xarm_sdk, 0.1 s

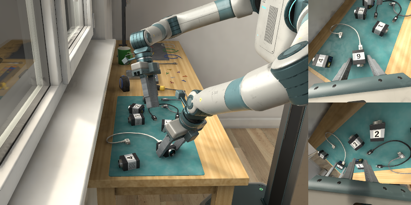R 538 25 78, -19 46 -87, -62 -74 -26, 31. L 495 247 17, 29 -42 -86, -82 -57 0, 62. Base. Camera 606 1150 611, -6 -91 -42, -100 5 3
right.set_servo_cartesian([538.4, 25.2, 78.3, -163.4, 24.9, -32.6])
right.set_gripper_position(209)
left.set_servo_cartesian([494.9, 247.3, 16.5, 179.8, -30.4, -55.1])
left.set_gripper_position(409)
base.move(0.0, 0.0, 0.0)

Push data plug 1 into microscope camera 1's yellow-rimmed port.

right.set_servo_cartesian([534.4, -1.6, 76.0, -176.7, 29.5, -64.7])
left.set_servo_cartesian([495.2, 247.3, 16.4, 179.7, -30.3, -55.0])
left.set_gripper_position(413)
base.move(0.1, 0.0, 0.0)
